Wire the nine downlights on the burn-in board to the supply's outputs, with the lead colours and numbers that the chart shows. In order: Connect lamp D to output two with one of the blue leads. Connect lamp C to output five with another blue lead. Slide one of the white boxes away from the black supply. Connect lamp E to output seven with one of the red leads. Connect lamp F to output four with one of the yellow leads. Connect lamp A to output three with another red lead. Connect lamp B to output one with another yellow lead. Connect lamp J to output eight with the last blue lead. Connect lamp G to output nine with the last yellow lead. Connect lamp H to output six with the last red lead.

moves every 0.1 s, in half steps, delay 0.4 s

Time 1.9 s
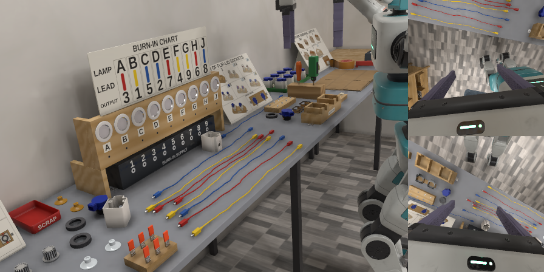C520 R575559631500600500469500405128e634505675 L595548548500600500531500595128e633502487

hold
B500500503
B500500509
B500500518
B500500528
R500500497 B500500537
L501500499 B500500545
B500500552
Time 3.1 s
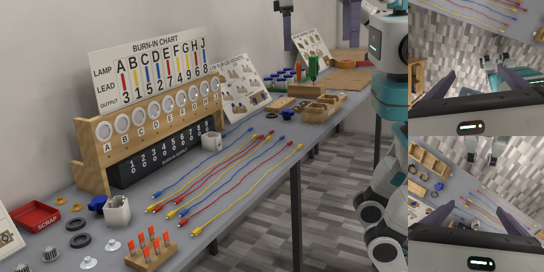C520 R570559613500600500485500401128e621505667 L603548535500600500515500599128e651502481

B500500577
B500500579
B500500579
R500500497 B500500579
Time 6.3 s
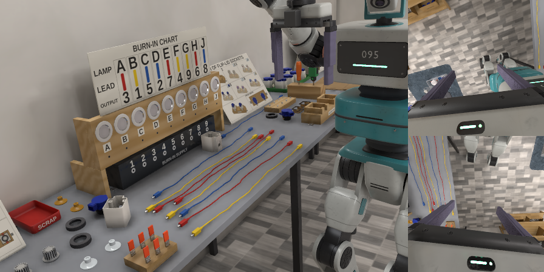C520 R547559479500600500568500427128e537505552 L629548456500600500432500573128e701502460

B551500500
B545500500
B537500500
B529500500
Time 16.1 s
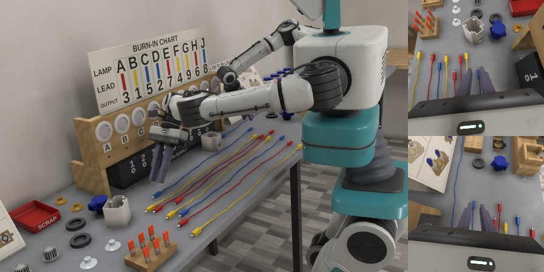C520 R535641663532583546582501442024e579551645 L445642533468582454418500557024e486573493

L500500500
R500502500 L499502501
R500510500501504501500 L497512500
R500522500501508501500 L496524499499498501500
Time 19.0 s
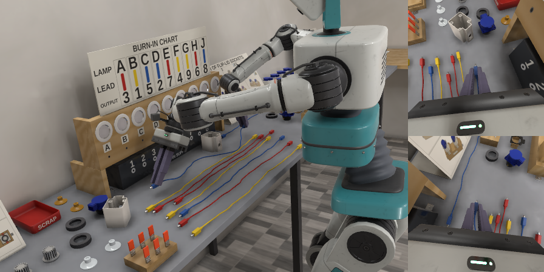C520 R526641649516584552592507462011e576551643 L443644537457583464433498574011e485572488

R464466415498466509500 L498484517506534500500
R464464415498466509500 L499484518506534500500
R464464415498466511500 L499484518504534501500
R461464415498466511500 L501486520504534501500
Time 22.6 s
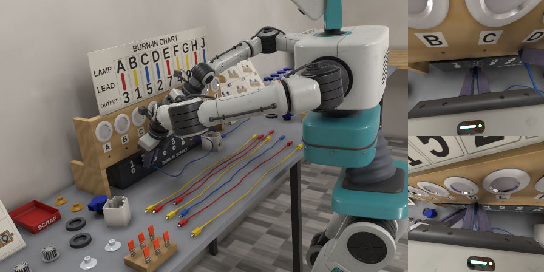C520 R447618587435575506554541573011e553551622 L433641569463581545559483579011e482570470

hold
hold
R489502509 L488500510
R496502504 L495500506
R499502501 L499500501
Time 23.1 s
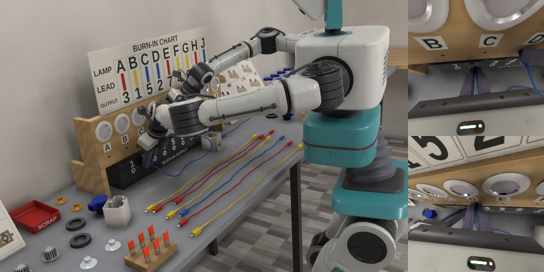C520 R446618588435575506554541573011e552551622 L432641569463582545559483579011e482570471

R503502500 L503500500
R503502500
hold
hold
hold
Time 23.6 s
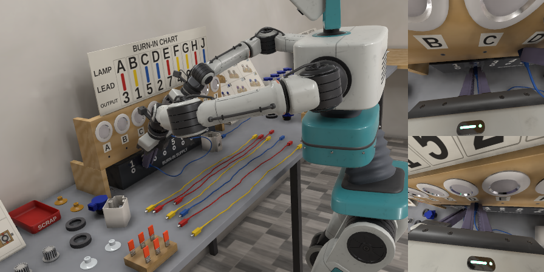C520 R446618588433574506554542573011e553551622 L432641569462580546559483579011e482570469

R504500498500502500515 L503500500500500500515
hold
R504500498500500497500
hold
hold
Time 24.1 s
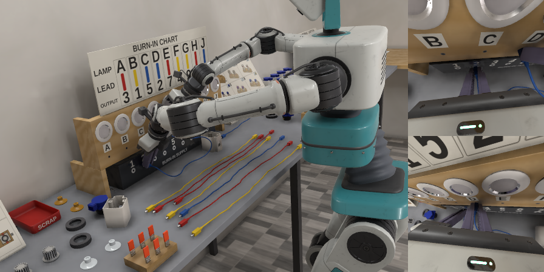C520 R446618588433574507554542573011e553551622 L432641569461580546559483579011e482570469

hold
R500498500
R510486498497502500500 L501494496
R527474497494506500500e515474514 L504488493
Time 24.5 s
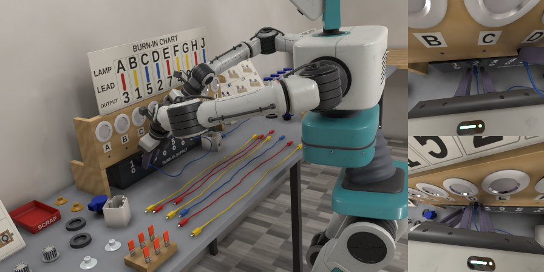C520 R446619587434575507554542573026e553551622 L433641569462580546559483579026e482570469

R544464502489512498500e528468526 L508480488499498501500
R560466509483518495500 L512474484
R562482519479524494500 L515468481499496499500
R558498526476526494500 L517462478
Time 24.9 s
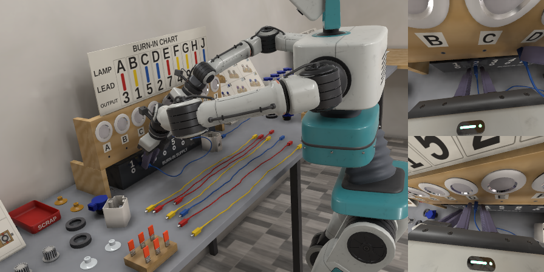C520 R449615587434575507556543571026e554548624 L433640569462580546559483579026e482569468

R555510532474526493500 L519458474500496500500
R554516533474526493510 L522456474499494501504
R551518533476526494500 L522454474
R551520533476526494500 L520456472499496499500
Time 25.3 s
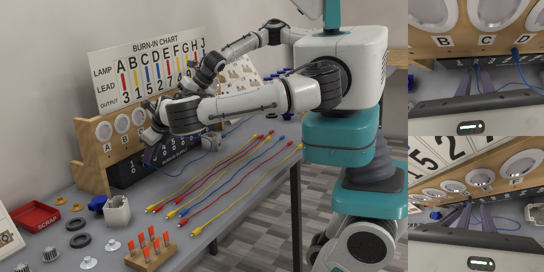C520 R462611591437578505568551553026e563545632 L437632565460580544557484581026e482565463

R551520533476526494500 L517460467499492499500
R551518533476526494500e549508529 L515464463497490500500
R551518533476526494500 L512474454494486500500
R548518533476526494500 L505482447494484500500
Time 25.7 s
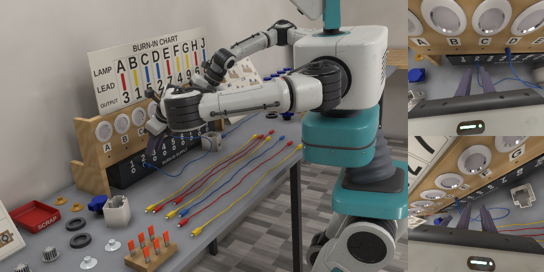C520 R474615599442581502579555528036e573549641 L441622558458580542554484583030e482560456

R543520536476526494500 L498494446496482502500
R539520541476526494500 L495504446496480502500
R534520545476526494500 L494512448496480499500
R530520547476526494500 L491514451494482500500
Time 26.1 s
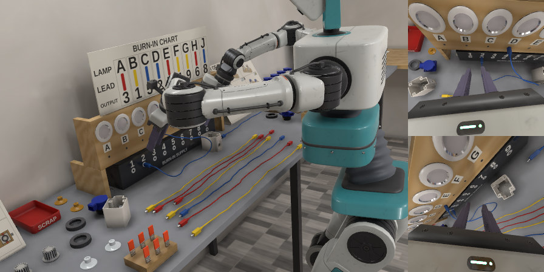C520 R485619606445584498584555501036e584551647 L444616548454581536545487588030e484557450

R525520550476526494500 L489514449494482500500
R521520552476526494500 L489514449496480502500
R518520554476524494500e530510506 L491514451496480502500e505498486
R514520556476526494500e526504505 L491514451494480500500e505496486
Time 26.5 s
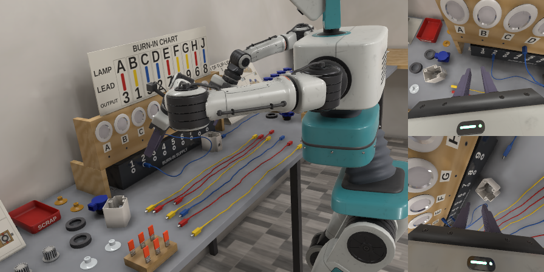C520 R492623616448585493583548474036e595556651 L443618537449582526532490594030e485557445

R512520558476526494500 L491512451494480500500
R515520557476526494500 L492512449496480502500
R514520556476526494500 L492514449496480502500
R515522555477526495500 L492514449494480500500
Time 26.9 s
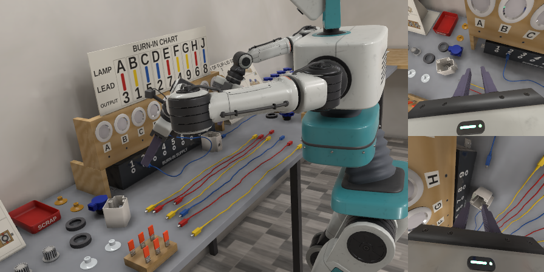C520 R496628628450586486578537449036e602558653 L441621526445582515518493598030e487557441

R515524552477526495500 L492514452494482500500
R516530550476526494500 L492512455496484502500
R517534543477526495500 L493510463497486500500
R517538535480524495500 L495508471497488500500
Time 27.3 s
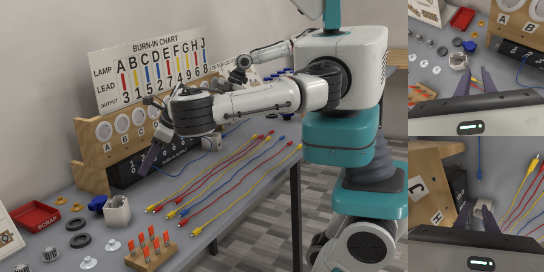C520 R499632640451585480567522429036e606561653 L439624514443582504502497600030e488558438

R512534525484518496500 L496506478497490500500
R508524515489512498500 L498504485497494500500
R505512507 L500502492
L500500497
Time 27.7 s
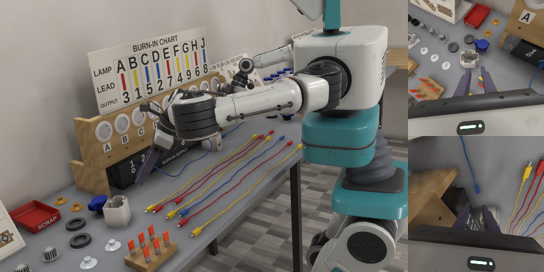C520 R503639650450583475552506415036e608566653 L437626506443582496491499600030e489559436

hold
hold
R497512500
R493524499497500500500
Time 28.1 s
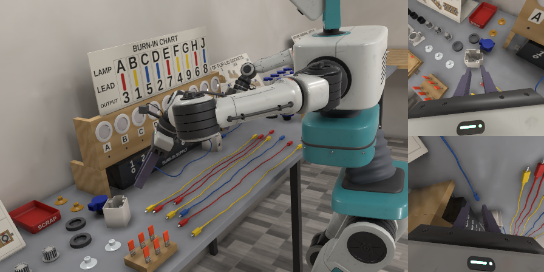C520 R504643652450582473547501412036e609567653 L437627504443582493489501599030e489560435

R494532497
R497532500
R500526500e490504499
R500520500
R499510501
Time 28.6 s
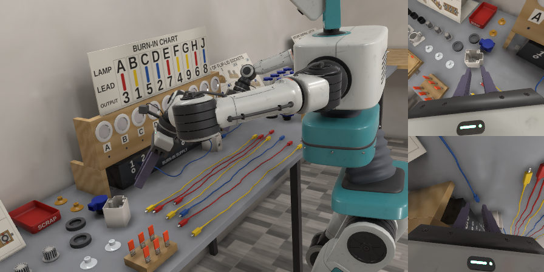C520 R503646652450582472548500412036e607570653 L437627504443582493489501599030e489560435

R500504500
hold
R501500499500500500464
hold
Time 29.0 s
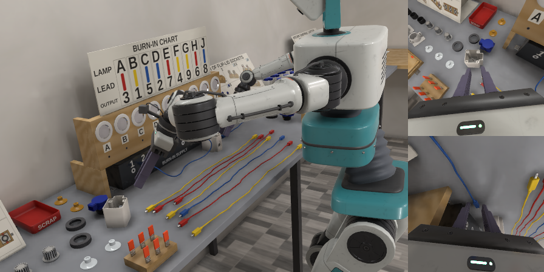C520 R503652652450582472548500412036e605571652 L437626504443582493489500599030e489559435

hold
hold
hold
hold
hold
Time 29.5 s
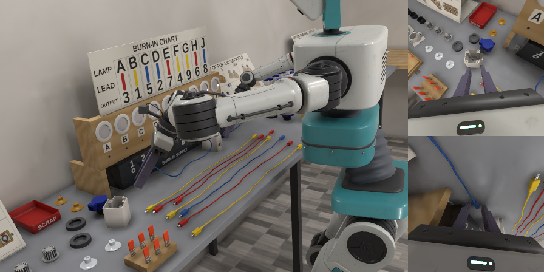C520 R503652652449582472548500412034e605571652 L437627504443582493489501599030e489559435

hold
R504486493
R509472478
R519466455
R528470434500498500500
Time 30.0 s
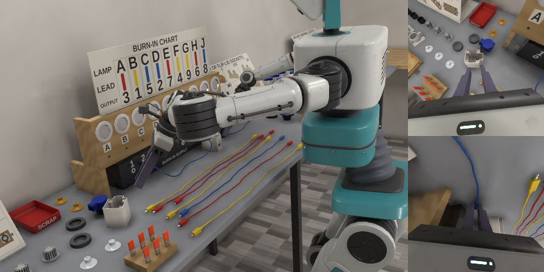C520 R503651652449582472548500412011e606571652 L437627504443582493489500599030e489559435

R535476421500496500500
R536486414
R527492411499496499500
R516490409e500490500
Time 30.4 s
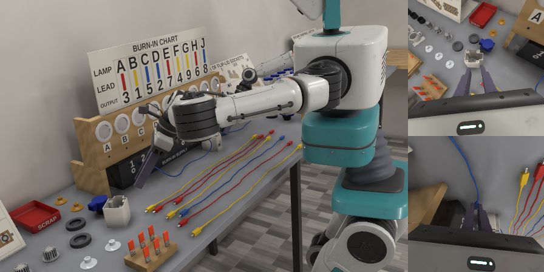C520 R506646645449582473547500412011e613567653 L437627504443582493489501599030e489559435

R496492407499496499500e482490502
R478494409499496501500e456496500
R460498417500496500500
R449498423
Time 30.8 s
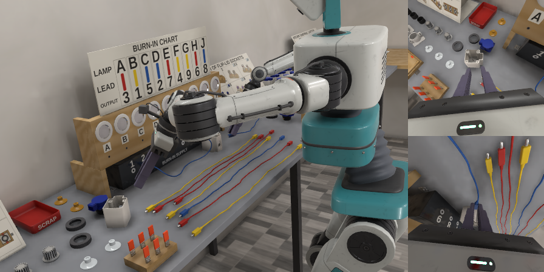C520 R513643628450582472549500413011e618565653 L437626504443582493489500599030e489559435

R444498424497498500500
R444498424499498501500
R443498426500498500500
R442496425500498500500e414500472
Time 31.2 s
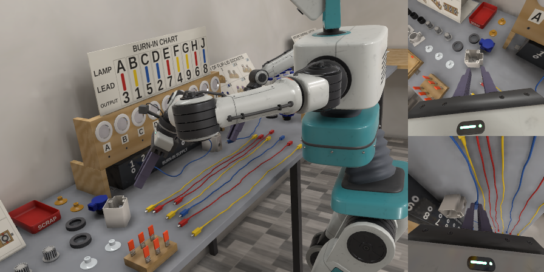C520 R509642608451582471552500414011e609564653 L437626504443582493489501599030e489559435

R442498425e418502468
R443498426e421504462
R442498427499498501500
R440500429
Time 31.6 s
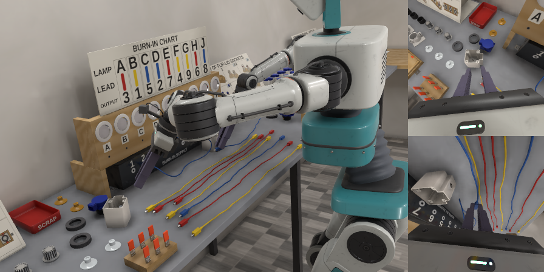C520 R496641591452582469553499415011e591566650 L437626504443582493489501599030e489559436

R440502429501498501500
R438504429501498501500
R436504430500498500500e432504435
R438506432499498501500
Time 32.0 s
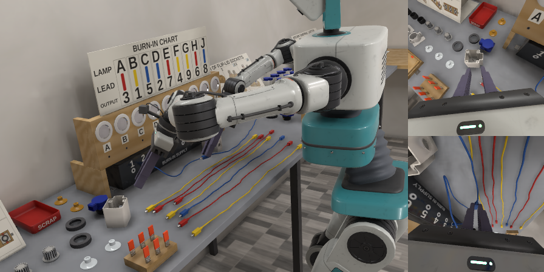C520 R482641573452582468554499416011e569567638 L437627504443582493489501599030e489560435

R436506433500498503500
R435508432
R434510433501498501500
R436512436
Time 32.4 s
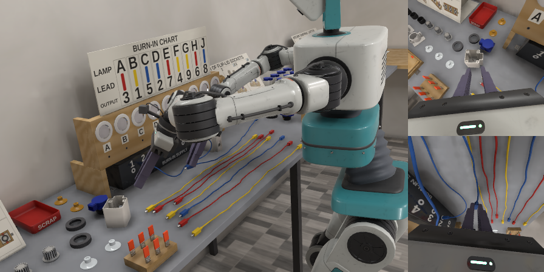C520 R468642557453582468556499417011e554569624 L437627504443582493489501599030e489560435

R445520447499498501500e470520415
R459530459
R472532477
R484528488
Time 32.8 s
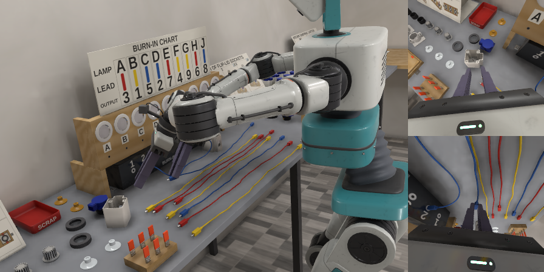C520 R454644541454582467557500418011e544574605 L437626504443582493489501599030e489560435

R493514496
hold
hold
R500500503501500501515
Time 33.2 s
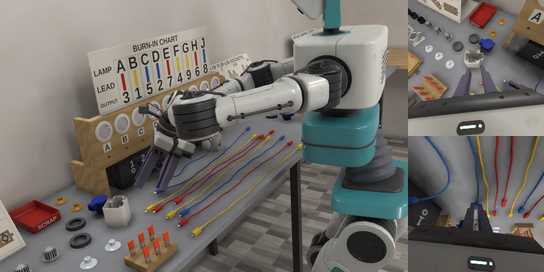C520 R446650533454582466558499418011e541579592 L437627504443582493489501599030e489559436

hold
hold
hold
R500498500 L500500500500498500494
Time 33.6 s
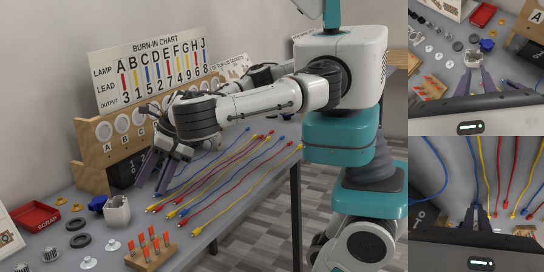C520 R446651533453582466558499418011e541579591 L437627504443582493489501599030e489559435

R500484500 L500500503
R503464503501500499500 L503498506500498500500
R518448519504498496500 L503496508500496500500
R534440537508496491500 L503496511500496500500
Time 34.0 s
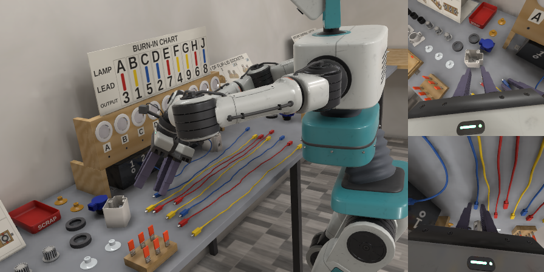C520 R446651533453582467558500418026e541579592 L437627504443582493489500599030e489559436

R552448556514494488500e512448560 L502496513500494500500
R565458568516492485500e517444564 L503494514500492500500
R571466576516492482500 L506494517500492500500e491498524
R573470578516492482500 L506492520500492500500
